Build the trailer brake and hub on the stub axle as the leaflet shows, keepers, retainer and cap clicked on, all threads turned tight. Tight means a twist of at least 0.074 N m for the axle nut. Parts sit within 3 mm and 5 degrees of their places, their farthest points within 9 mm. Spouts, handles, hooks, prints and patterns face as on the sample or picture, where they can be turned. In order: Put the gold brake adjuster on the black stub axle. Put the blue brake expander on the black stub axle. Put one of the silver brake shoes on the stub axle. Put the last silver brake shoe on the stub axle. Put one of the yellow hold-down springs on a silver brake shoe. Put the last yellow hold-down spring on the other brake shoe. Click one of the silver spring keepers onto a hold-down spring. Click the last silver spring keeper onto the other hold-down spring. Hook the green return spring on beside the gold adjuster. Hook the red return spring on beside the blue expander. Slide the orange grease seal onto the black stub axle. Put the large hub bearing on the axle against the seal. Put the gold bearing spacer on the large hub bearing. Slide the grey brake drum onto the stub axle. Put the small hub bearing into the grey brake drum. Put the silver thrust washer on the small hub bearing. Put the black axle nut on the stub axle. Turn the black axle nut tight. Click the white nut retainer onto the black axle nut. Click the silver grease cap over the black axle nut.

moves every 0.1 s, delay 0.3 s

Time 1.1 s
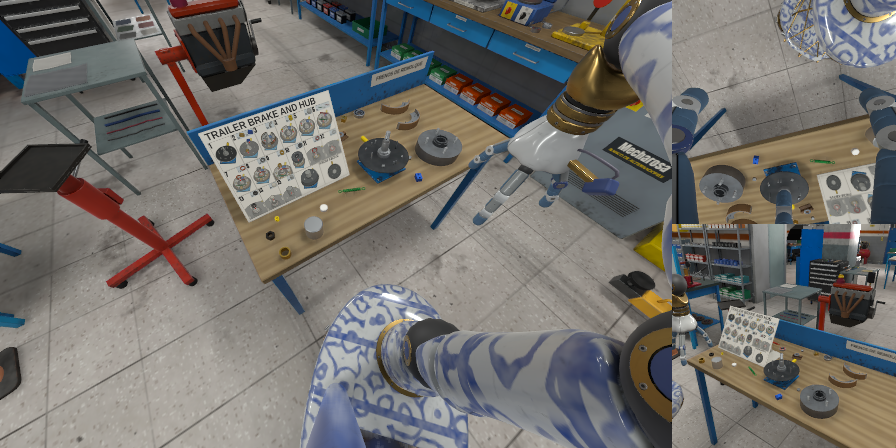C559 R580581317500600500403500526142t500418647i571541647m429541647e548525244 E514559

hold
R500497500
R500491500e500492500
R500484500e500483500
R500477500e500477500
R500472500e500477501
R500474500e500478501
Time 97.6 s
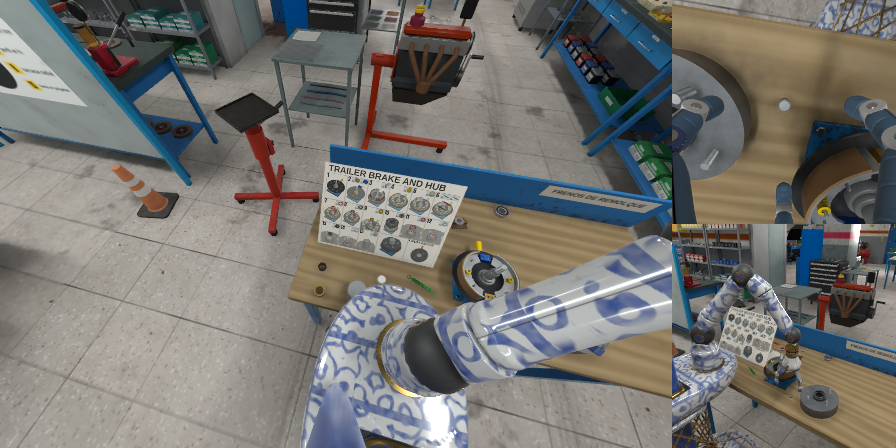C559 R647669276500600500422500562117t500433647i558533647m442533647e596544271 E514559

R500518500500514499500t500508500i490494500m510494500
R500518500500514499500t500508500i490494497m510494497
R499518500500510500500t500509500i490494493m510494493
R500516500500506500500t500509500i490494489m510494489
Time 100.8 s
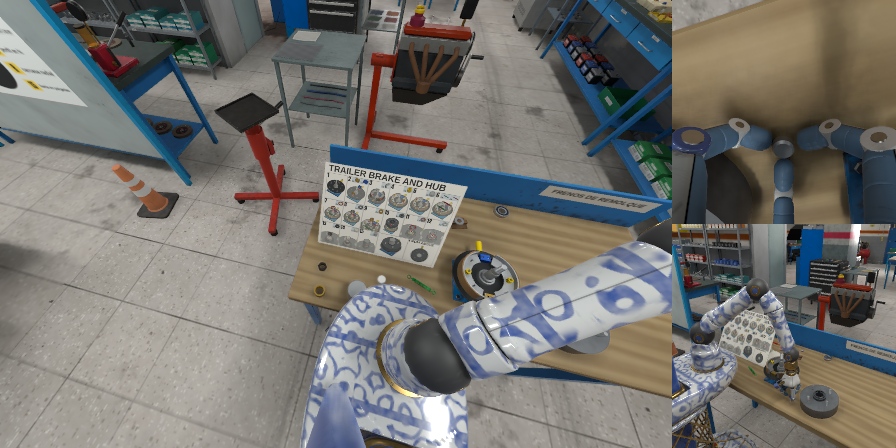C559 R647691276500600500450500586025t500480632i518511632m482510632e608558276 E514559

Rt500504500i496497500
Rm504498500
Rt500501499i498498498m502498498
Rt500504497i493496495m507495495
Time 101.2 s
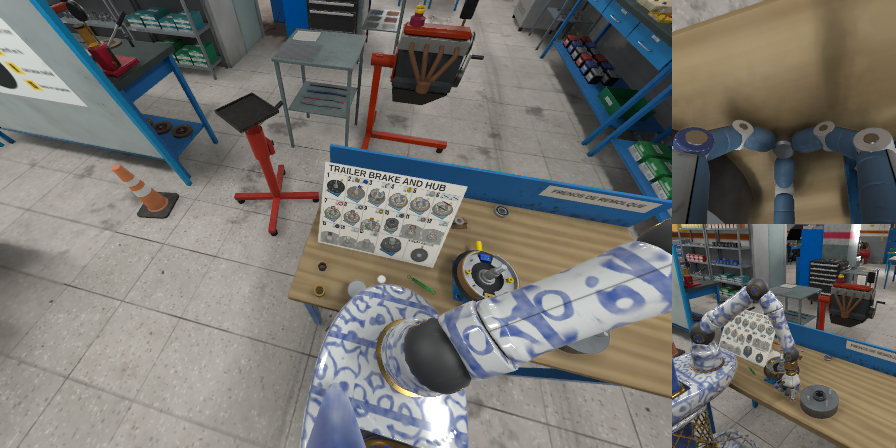C559 R647691276500600500450500586017t500483632i514508632m486508632e608558276 E514559

Rt500507494i489493491m511493491
hold
hold
R500488500500499500500
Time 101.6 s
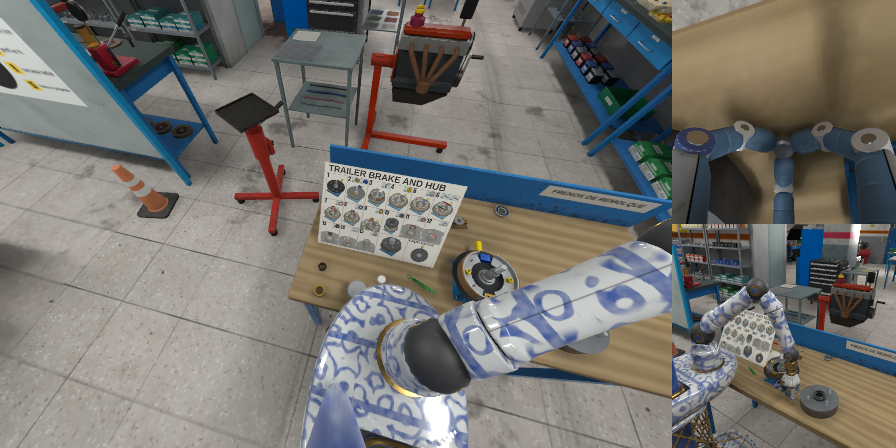C559 R647691276500600500450500586014t500484632i513508632m487507632e608558276 E514559

R500475501500497500500
R499464505500492500500
R498459509500487500500
R496457516499484500500e471475503
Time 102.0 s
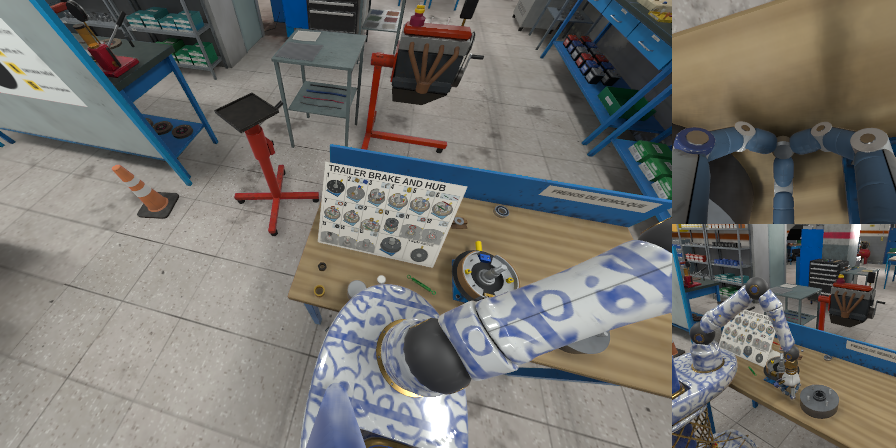C559 R647688276500600500449500586014t500484631i513507631m487507631e607557276 E514559

R494458522499484500500e470478506
R491464530499484500500
R488471534499483500500
R485485537500484500500
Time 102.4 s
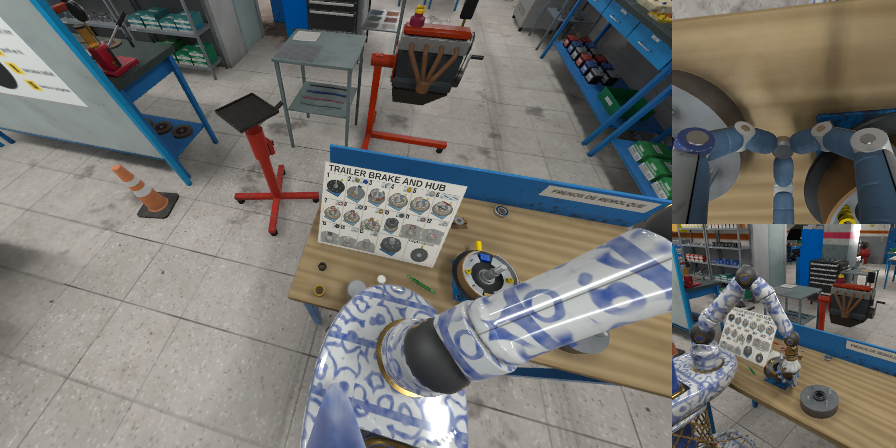C559 R645672281501600500434501575014t500484631i513507631m487507631e597546275 E514559

R484497537500486500500
R487506530500489500500
R491509521500493500500
R495506511
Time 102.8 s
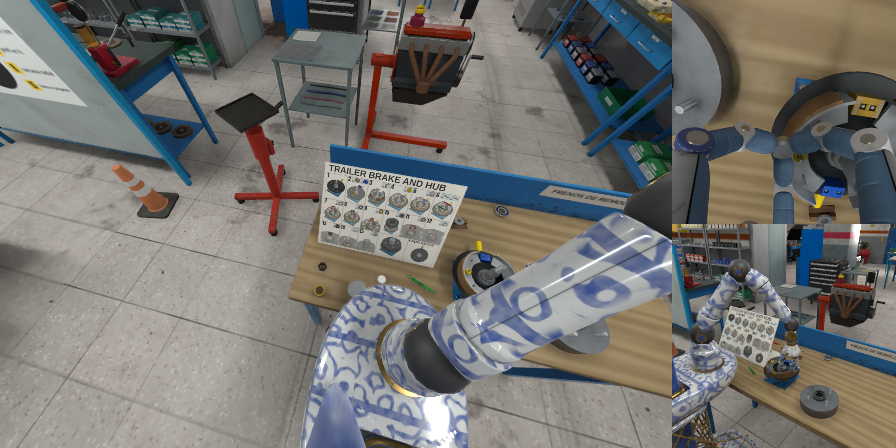C559 R640662295502600499418502558014t500484631i513507631m487507631e587540278 E514559

R498502504500499500500
hold
hold
Ri489494492m511495493
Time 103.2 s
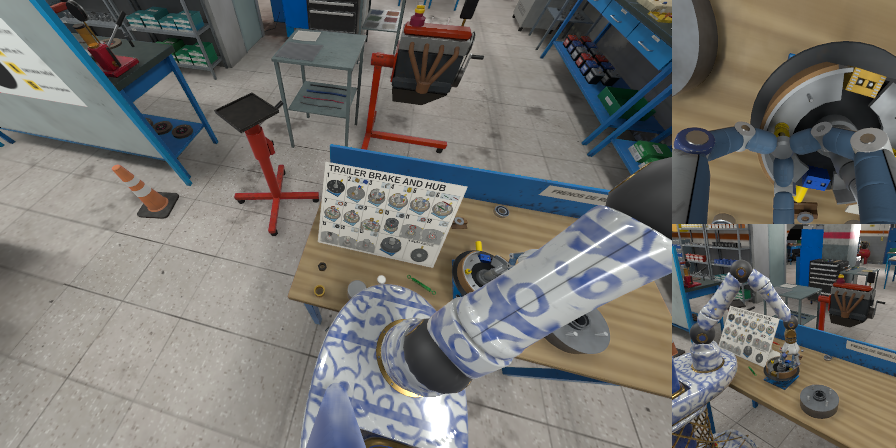C559 R637665303502600499414502550014t500484631i513507631m487507631e586542282 E514559

R501501499501500502500
R501503499502500503500
R501504499
R499505500501500501500
R499506500
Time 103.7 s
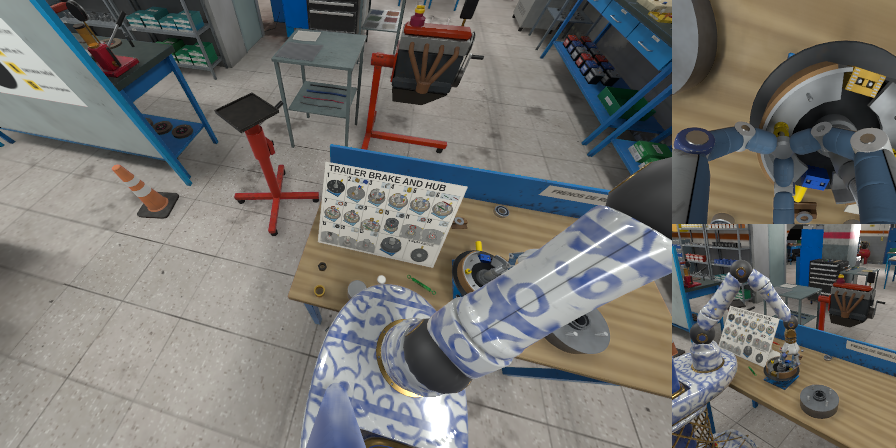C559 R637665303501600499413501550014t500484631i513507631m487507631e587542282 E514559

R500506500
hold
hold
R500500500
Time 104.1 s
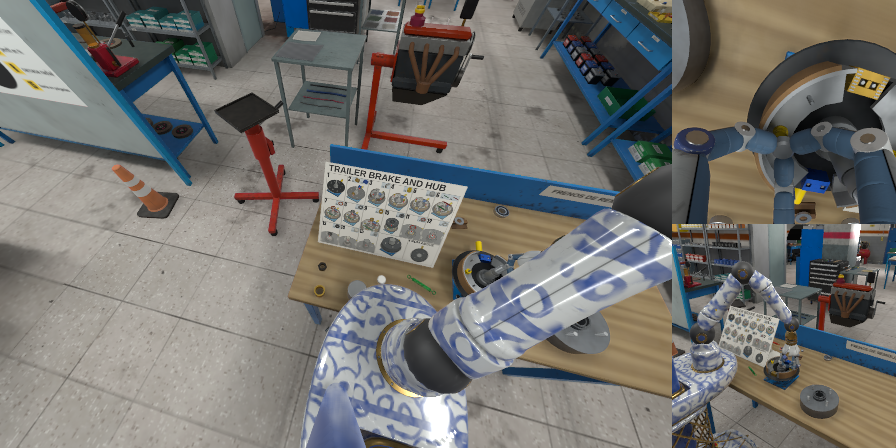C559 R637667303499600501413499550014t500484631i513507631m488507631e589543282 E514559

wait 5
Rt500503499i494497496m506497496
Rt500501500i499500500m501500500
Rt500499500i501500500m499500500
Rt500498500i501500500m499501500
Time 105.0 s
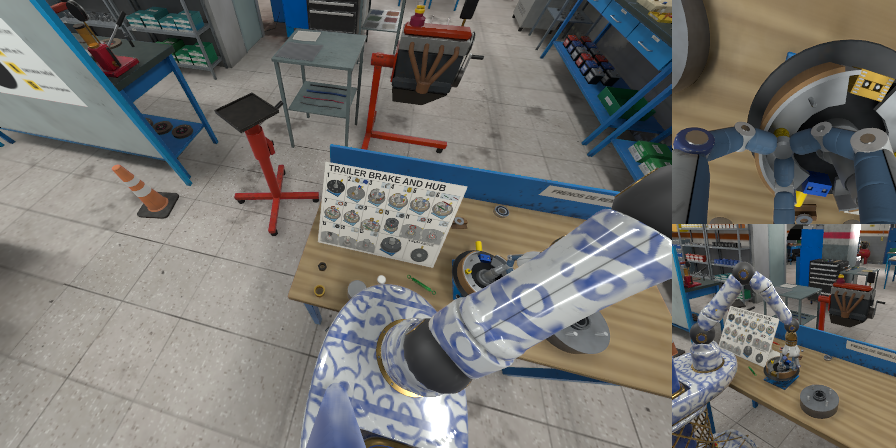C559 R637667302499600501413499550013t500484631i513507631m488507631e590543282 E514559

Rt500497500i502501500m498501500
hold
Rt500498500i502501499
R500500500i501500499
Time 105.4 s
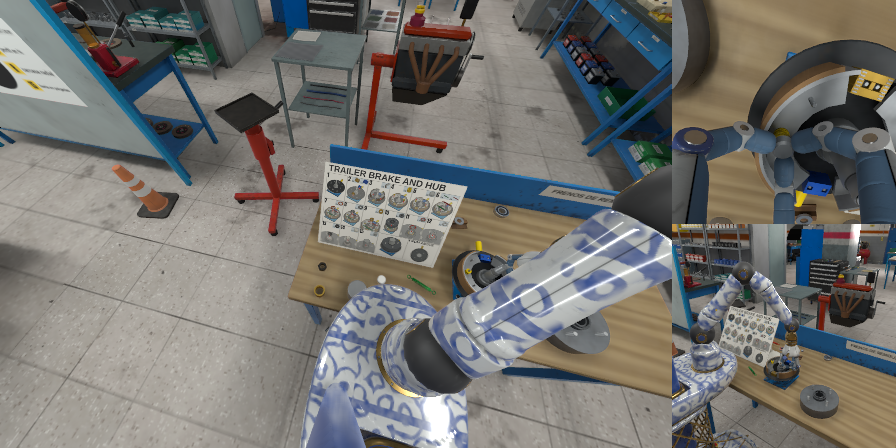C559 R637667302499600501413499550016t500483631i514508632m486508632e589543282 E514559

hold
R500499500t500498500
R500497500t500499501
R500493500i501501501m499501500
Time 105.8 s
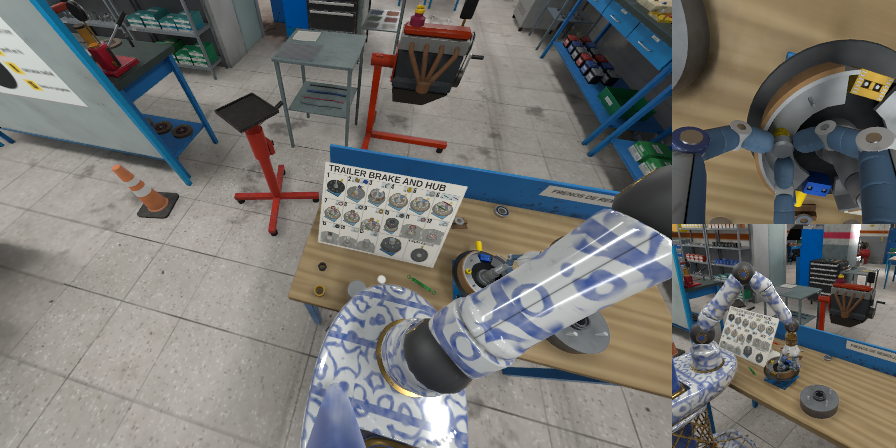C559 R637667303499600501413499550020t500481630i516509631m485509632e589543282 E514559

R500490500499500499500t500500501m498501500
R501491500t500500501i502501501
R501495501
Rt500500501
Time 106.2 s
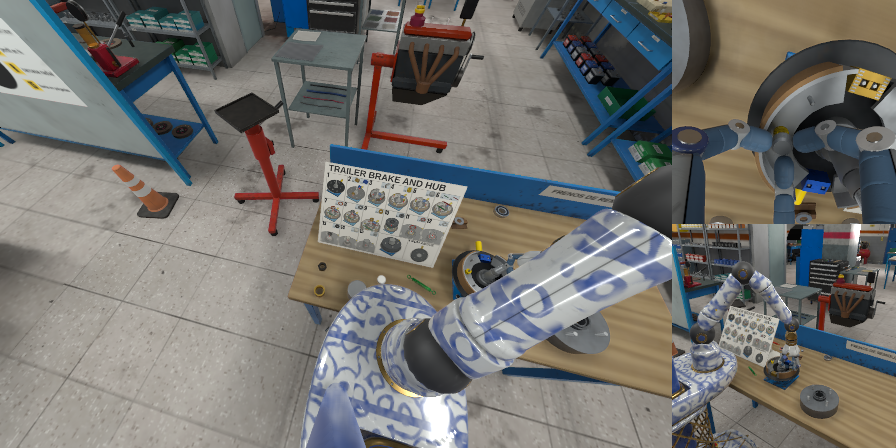C559 R637666302499600501413499550021t500480631i516509631m485509632e589543281 E514559

R500499500m499500501
Rt500502501i498500501m501499501
Rt500505501i496498501m504498501
Rt500505500
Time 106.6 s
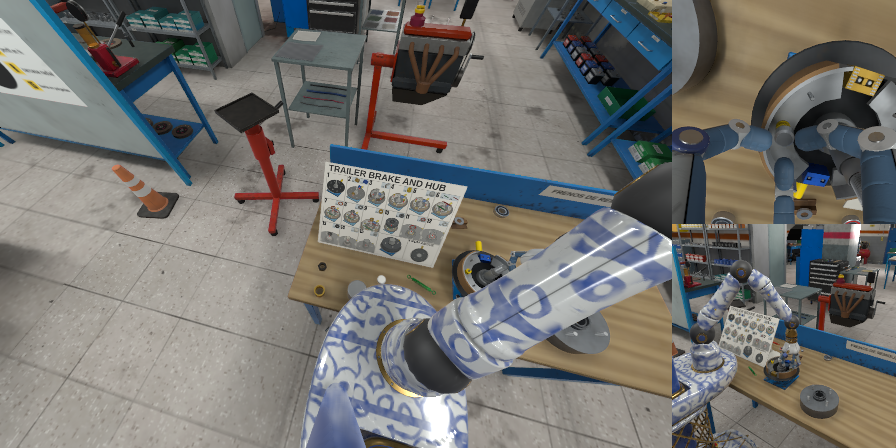C559 R637664303500600500413500550024t500480632i517510632m483510632e587542281 E514559

Rt500505500i495497500m505497500
Rt500504500i495497500m505497500
Rt500504500i495497500m505497500
Rt500504500i495497500m505497500
Rt500505500i495497500m505497500
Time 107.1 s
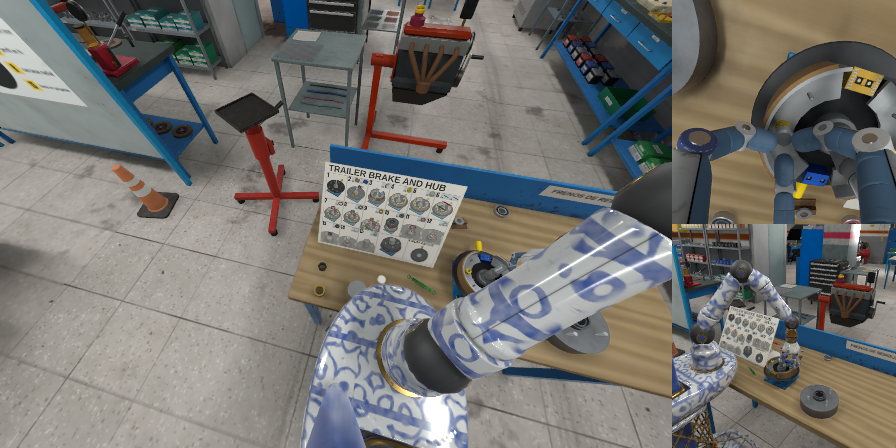C559 R637664302500600500413500550015t500485633i514508633m487508633e587542281 E514559

Rt500505500i495497499m505497499
Rt500505500i495497499m504497499
Rt500502499i497498498m503498498
Rt500503498i495497497m505497497
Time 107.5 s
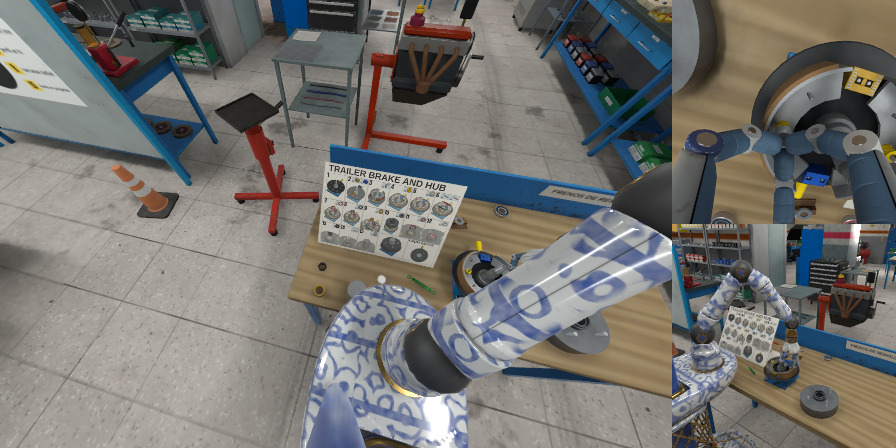C559 R637664303500600500413500550003t500490633i508505633m492505633e587542281 E514559

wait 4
R500501500
R500504500
R500507500
R500508500
R499509500
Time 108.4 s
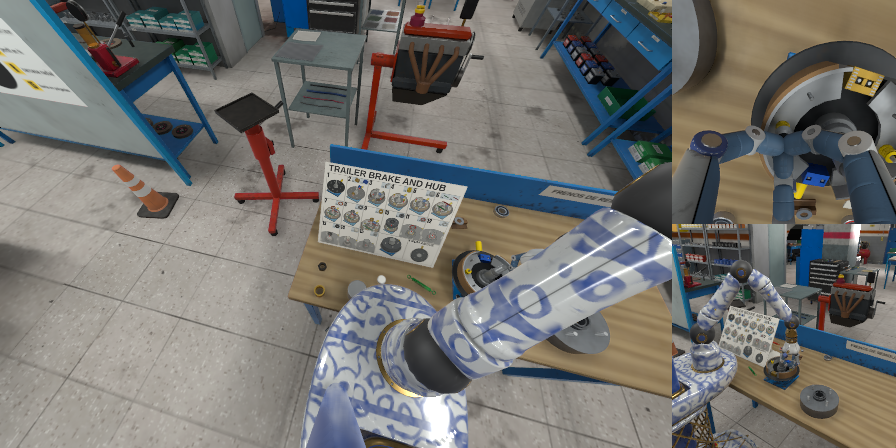C559 R637664303500600500413500550000t500492633i507503634m493503634e587542281 E514559

R500512500m505498497
R500514500t500505497i492496495m508496495
R500515499t500513492i482491486m518491486
Rt500519485i475486475m526487475
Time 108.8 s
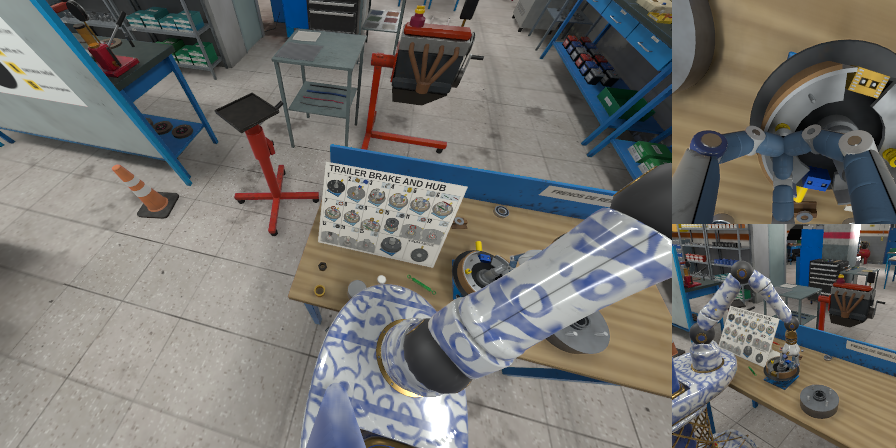C559 R638666303500600500413500550000t500492632i507503633m493503633e589542282 E514559

Rt500519485i474486474m527486474
R499513499
R499512499m526485474
R499505499
R499495499
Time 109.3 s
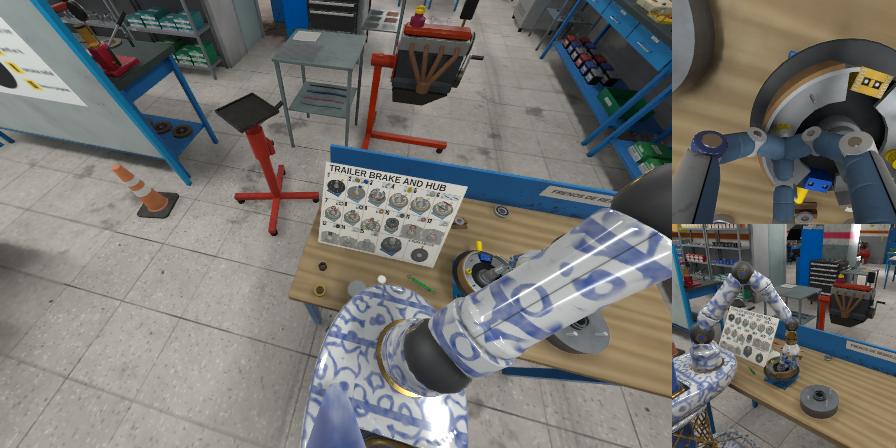C559 R638666303500600500413500550000t500494630i505503630m494503631e589543282 E514559

R499483499500502500500t500512490i482490482m519490482
R499470500500505499500t500496499i500500495m501500495
R499459503500509500500t500484501i514508500m487509500
R498454509500513500500t500481503i517510501m484510501
R495465522500515500500t500485503
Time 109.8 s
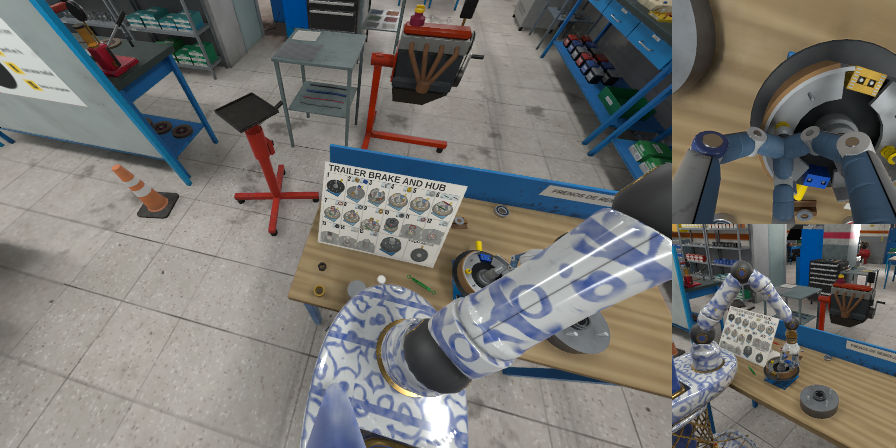C559 R637663303500600500414500551000t500494631i505503632m494502632e587541281 E514559

R491483537500515500500i508505502
R491503547500515501500
R492515550500515500500
R494522550500515500500
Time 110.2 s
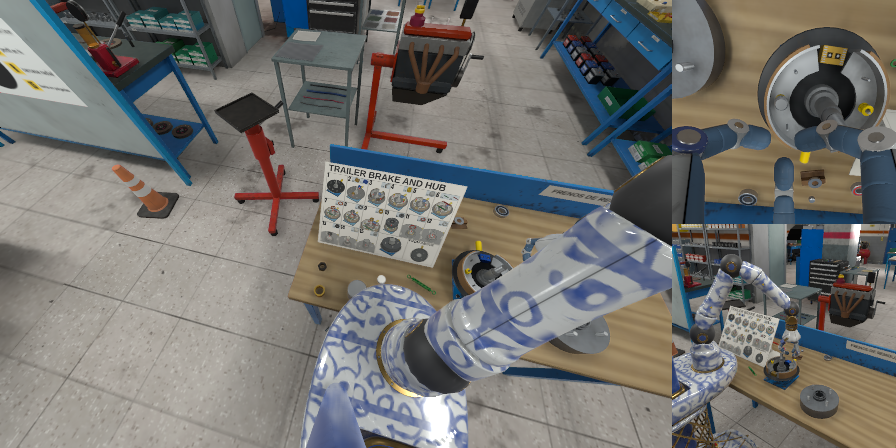C559 R636647307500600500423500564028t500477633i519511632m481511632e578536279 E514559

R494524550500514500500
R495525549501514500500
R495525548501515500500
R495525548501515499500
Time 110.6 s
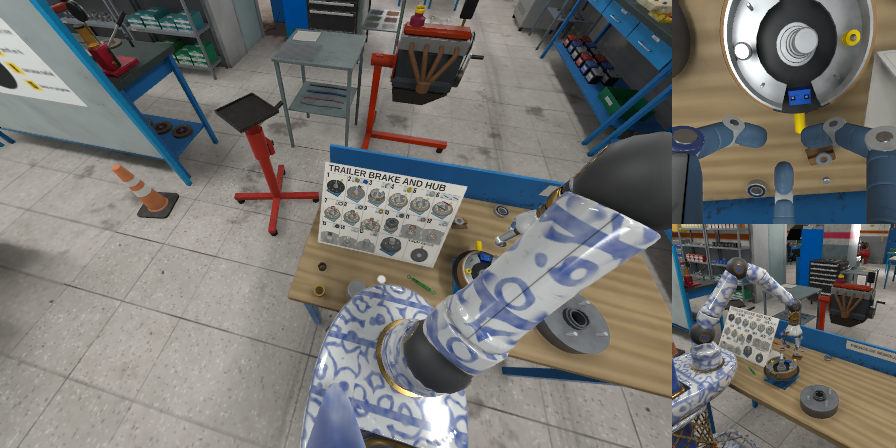C559 R633651327500600499439500579034t500475633i521512633m478512632e579541290 E514559

R495525549501515499500e499532535
R495525549501515499500e498535534
R496526548501515500500e499538532
R496526548501515500500
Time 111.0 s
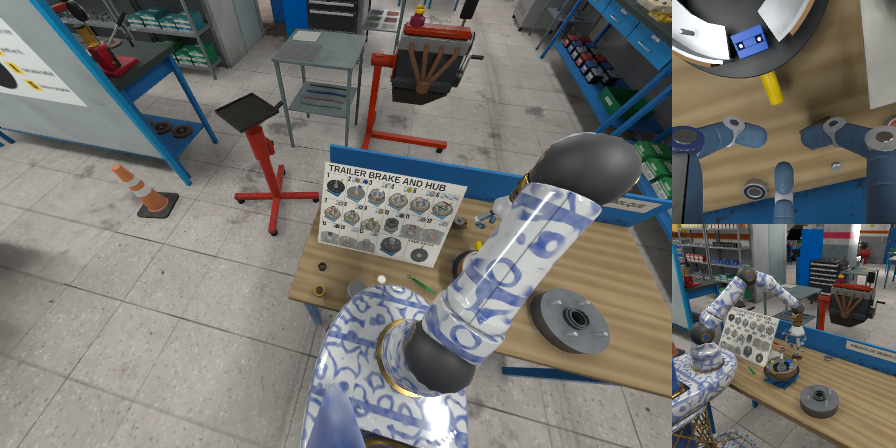C559 R631661347500600499458501591034t500475633i521512633m478512632e581552304 E514559

R496525548501514499500
R495525547501514499500
R496524545501514499500
R498523535501511500500
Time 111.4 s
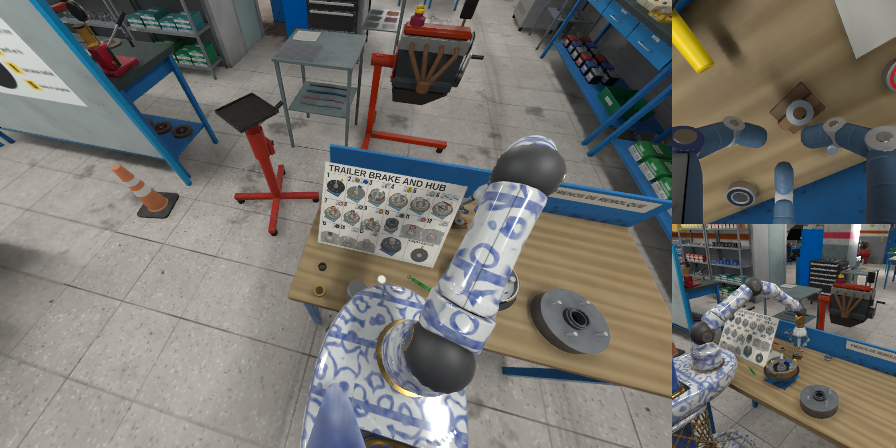C559 R630672367499600499478501598034t500475633i521512633m478512632e581569318 E514559

R499521524502506500500
R500513512502503500500
R500505504
hold
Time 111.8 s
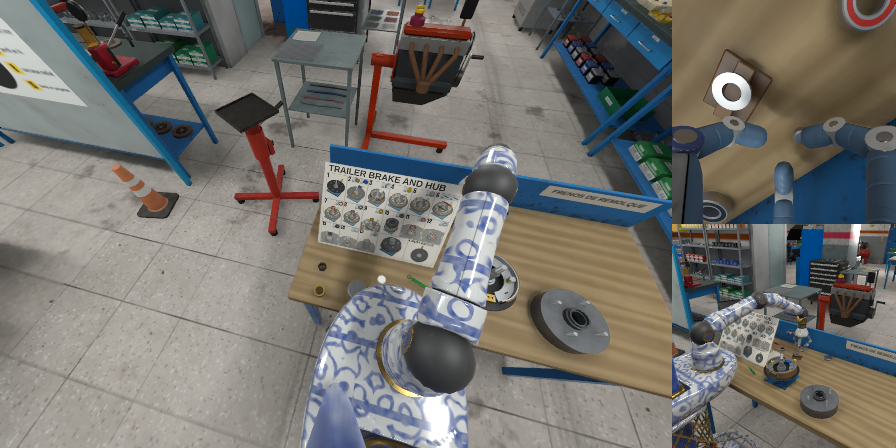C559 R628681385500600498497502600034t500475633i521513633m478512632e582589327 E514559

hold
R502505504503500501500
R504512507505500502500
R504516505
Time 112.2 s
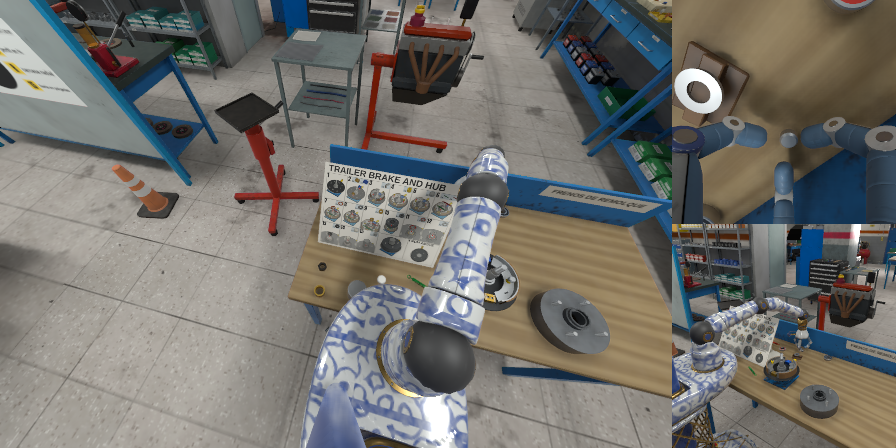C559 R628685388500600500500500600034t500475633i521513633m478512632e582595328 E514559

R501515501
R499508500
R500503500
hold
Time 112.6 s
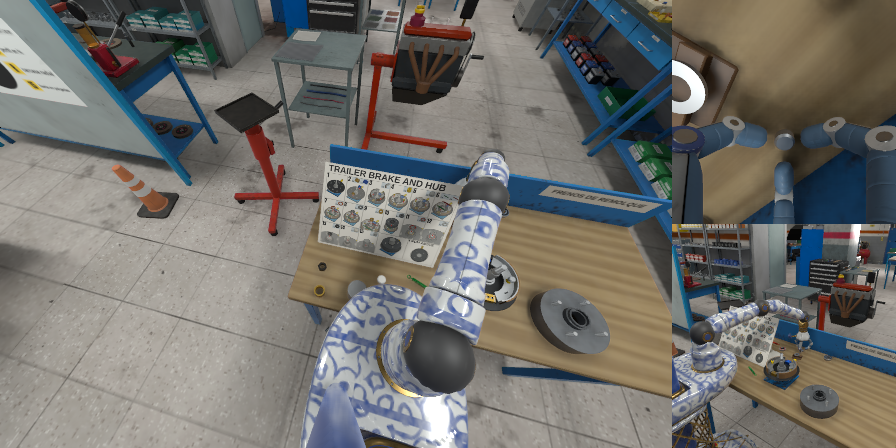C559 R629689390498600504500496600034t500475633i521513633m478512632e584598327 E514559

Rt500506500i496497500m504498500
hold
Ri496497500m504498500
Rt500503501i495498500m504498500
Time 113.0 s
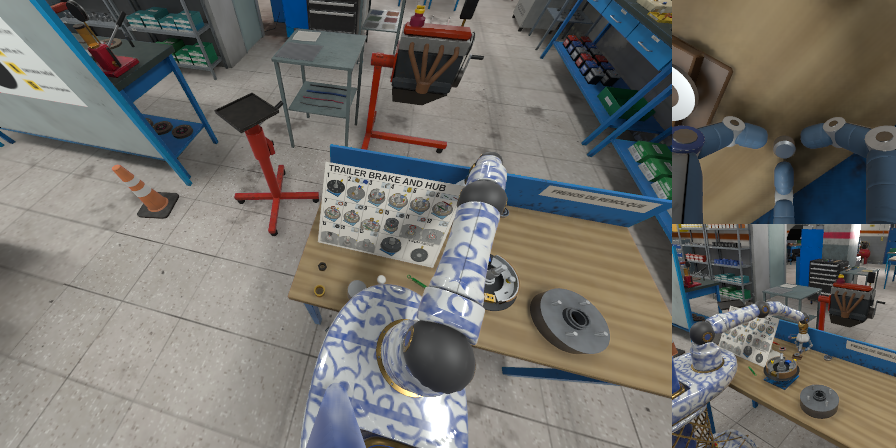C559 R629691391498600504500496600033t500475632i521513633m478512632e585600327 E514559

Ri495498500m504498500
R500501500500500501500t500502501i495498500m504498500
Rt500503500i496497500m504497500
R500501500t500503500i496497500m504497500
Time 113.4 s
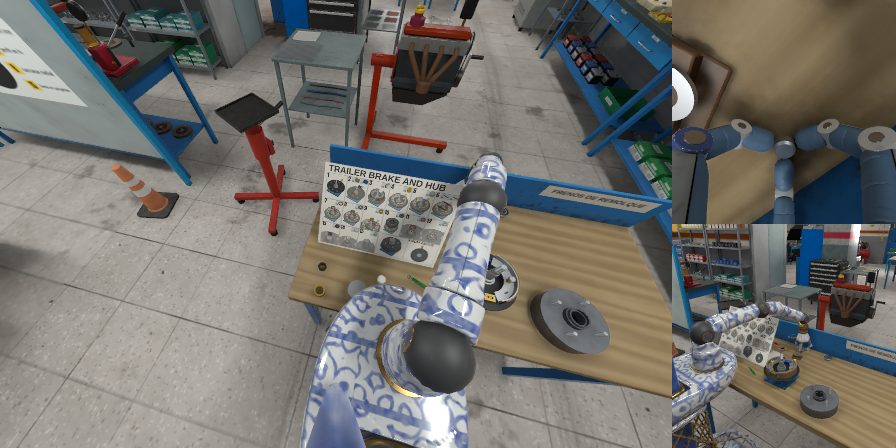C559 R629691391498600504500496600023t500482632i517510633m482510632e585600327 E514559

Rt500500499i498498499m502499499
Rt500503497i493496494m506497495
Rt500507495i489494491m511494492
Rt500508495i488493490m512494491
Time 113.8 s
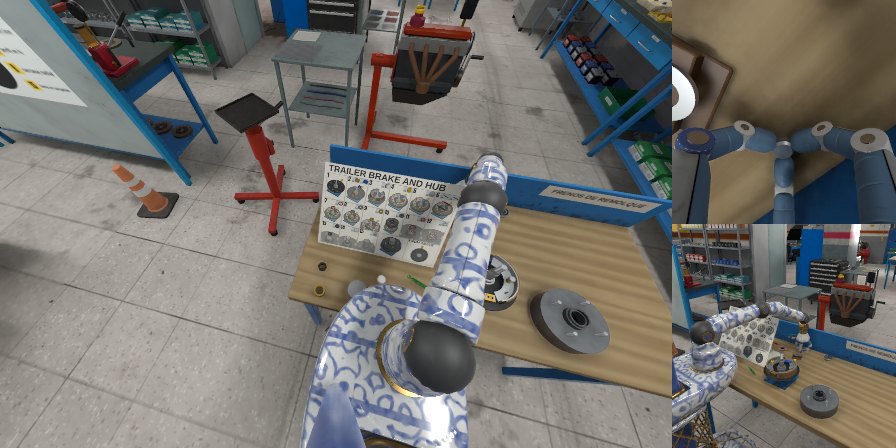C559 R629691391497600504500496600016t500484632i513508633m486508633e585600327 E514559

Ri489494492m511494493
Rm510494493
hold
hold
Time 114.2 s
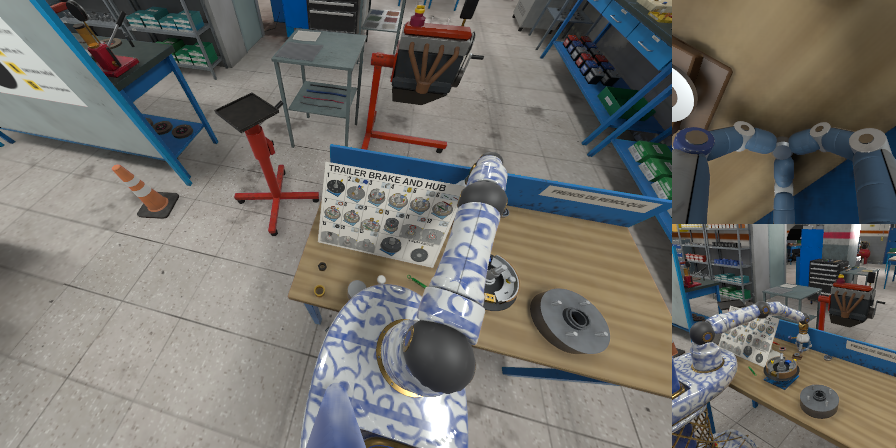C559 R629691391497600504500496600014t500484631i512507631m487507631e585600327 E514559

R500488500
R500475500
R500463498
R501457496
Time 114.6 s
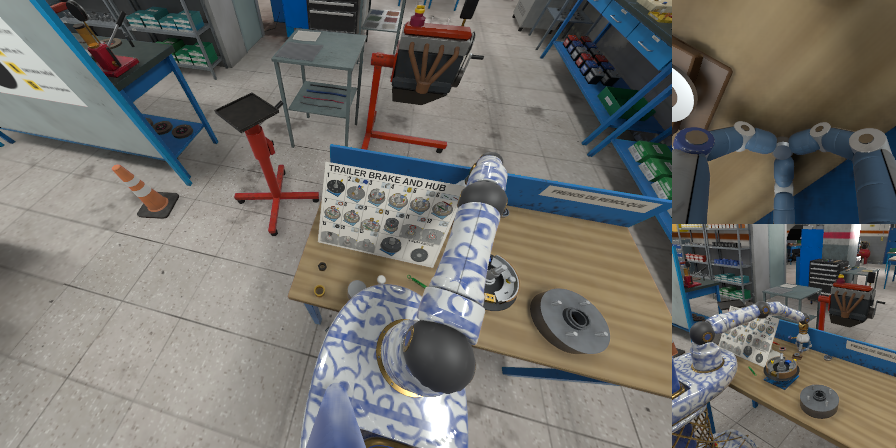C559 R629691391497600504500496600014t500484631i512507631m487507631e585600327 E514559

R502453492
R503453488
R503454482
R504457477
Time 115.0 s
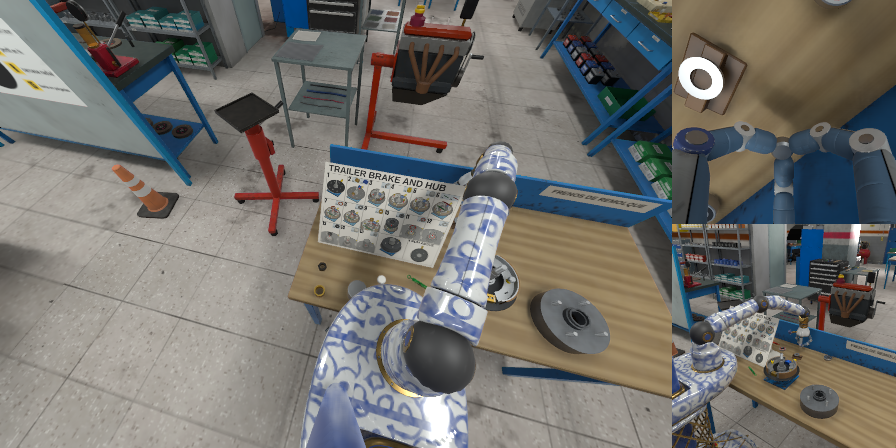C559 R629678390497600505500495600014t500484631i512507631m487507631e584590326 E514559

R506462472
R507468470
R506476473
R504483479
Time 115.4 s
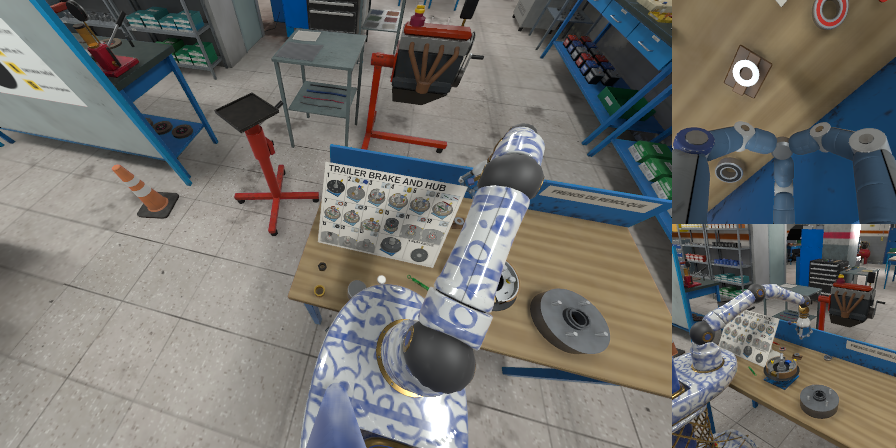C559 R630659383498600505500495600014t500484631i512507631m487507631e582573320 E514559

R502492488
R501497495
hold
hold
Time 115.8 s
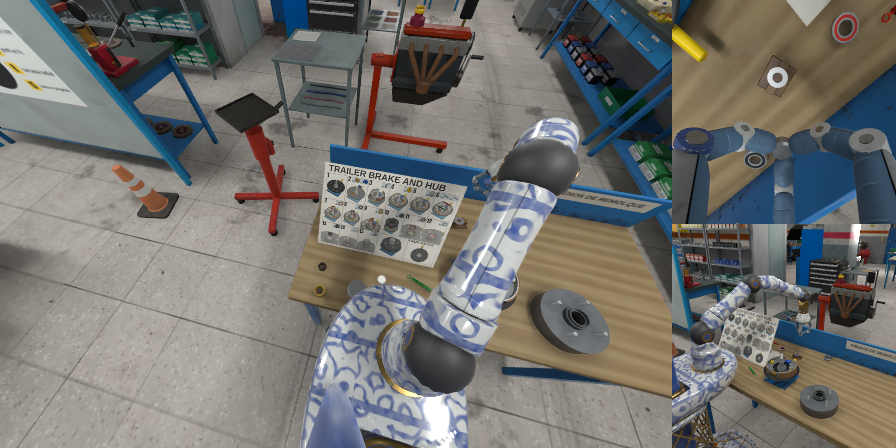C559 R632648372497600505500495600014t500484631i512507631m487507631e580561313 E514559

B499500500
B490500500
B475499499
B461499499
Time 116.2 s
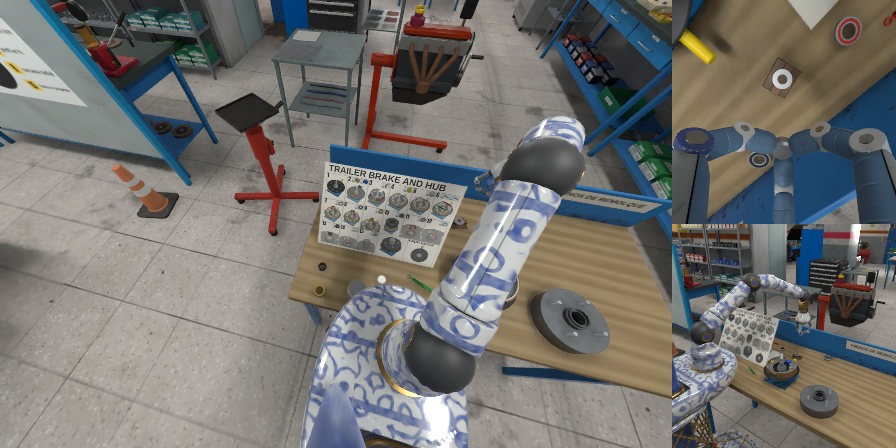C559 R633648371497600504500496600014t500484631i512507631m487507631e580561313 E514559

Ri490493493 B454499498
B456499498
B467499499
B484499500
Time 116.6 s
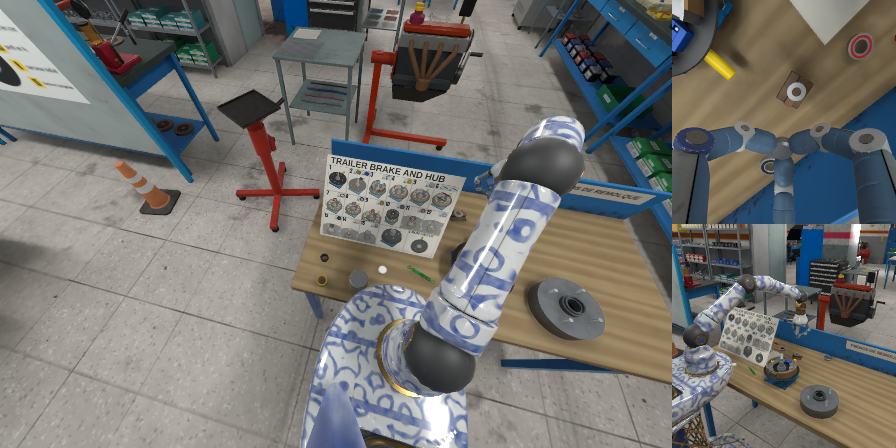C559 R633648371497600504500496600014t500484631i512507631m487507631e581561315 E514559

hold
hold
hold
hold
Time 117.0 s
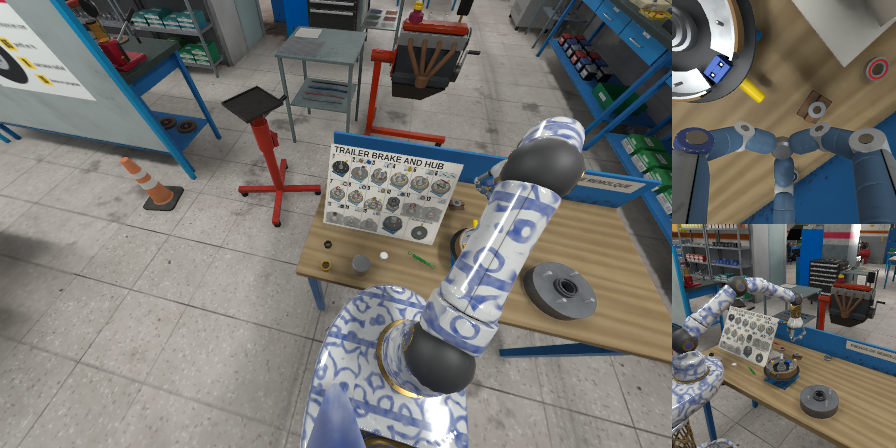C558 R633647371497600505500495600013t500484631i512506632m487507631e581561313 E514559

R500500500
hold
hold
hold
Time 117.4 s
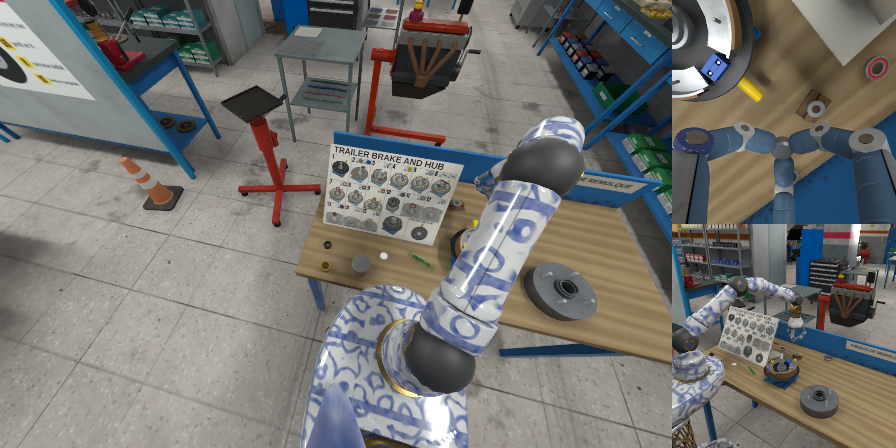C559 R633648371497600504500496600013t500484631i512506632m487507631e580561313 E514559

E493497
E470488
E438475
E408463
E394458
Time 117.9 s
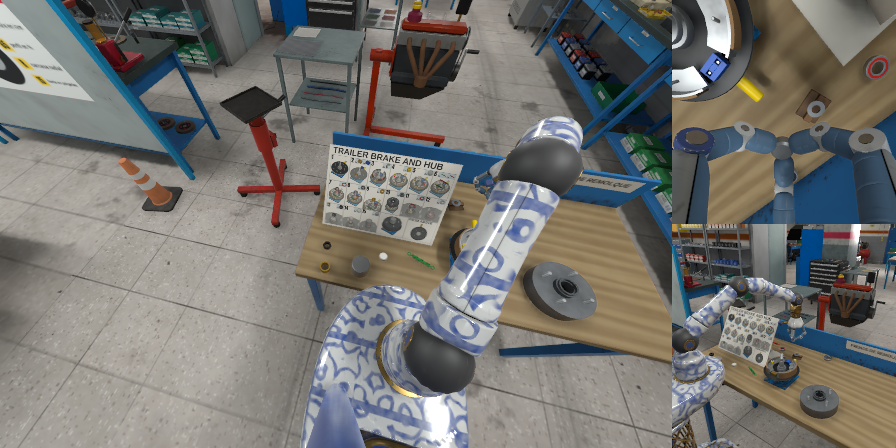C558 R631648372497600504498496600013t500484631i512506632m487507631e579561313 E513558

E401461
E429472
Ri490494493m509493493
hold
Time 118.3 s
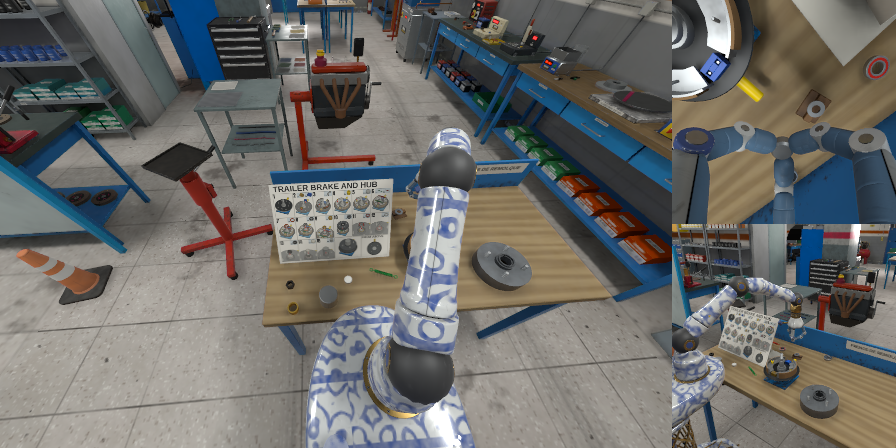C550 R574650406496600503463496593013t500484631i512506632m487507631e546563333 E493550

hold
hold
hold
hold
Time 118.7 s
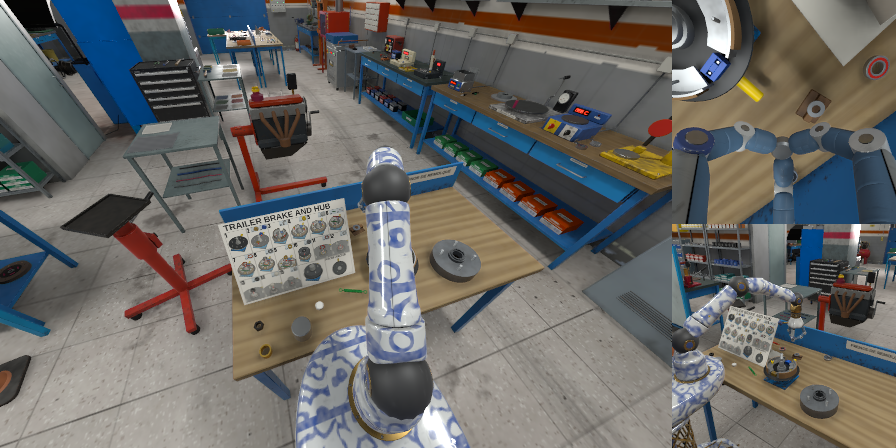C546 R540652416495600502447496585014t500484631i512507632m487507631e526565339 E482546

R498504487
R497508472
R496511459
R497514452
R500517448
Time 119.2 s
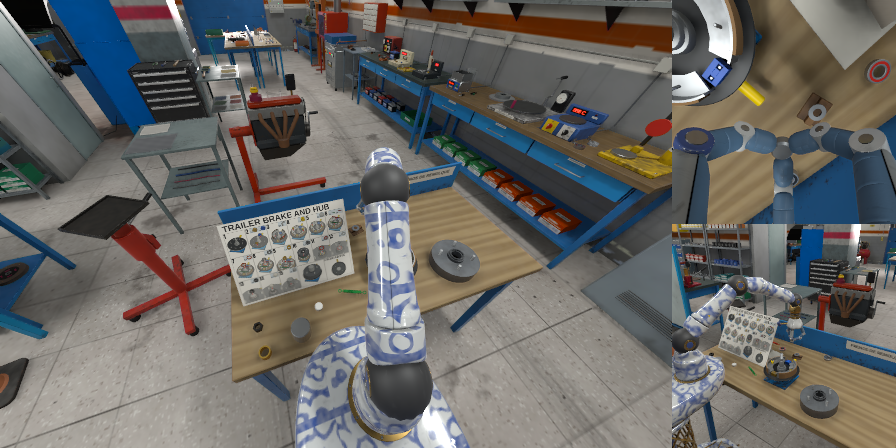C546 R539653412495600502446496584014t500484631i512507632m487507631e526564338 E482546

R503518447
R507518449
R510517453
R510516463
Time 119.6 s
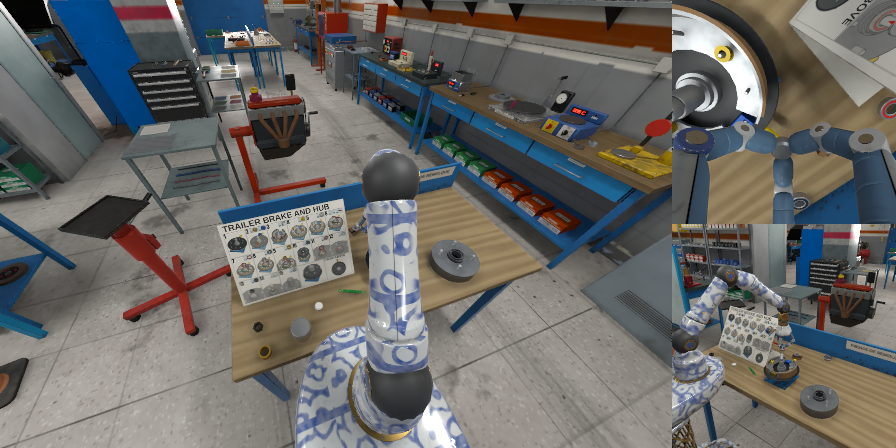C546 R538660393495600503446495584014t500484631i512507632m487507631e524552328 E482546

R508514474
R505509486
hold
hold
